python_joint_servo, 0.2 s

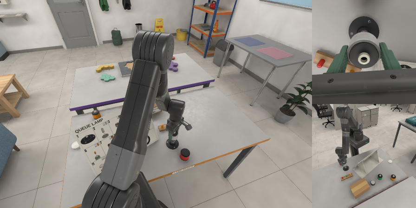R joints 53 53 96 0 31 110, 284 -404 106, 0 0 -100, -31 95 0, 55. Torso joints 528. Base. Head -31 43. Camera -99 -45 834, 62 -38 -68, -52 -85 0
arm.servo_j([0.921, 0.931, 1.674, -0.004, 0.538, 1.914])
arm.gripper.move(0.055)
torso.move(0.528)
base.move(0.000, 0.000, 0.000)
head.move(-0.550, 0.750)

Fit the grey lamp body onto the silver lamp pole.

arm.servo_j([0.922, 0.936, 1.673, -0.001, 0.536, 2.398])
arm.gripper.move(0.052)
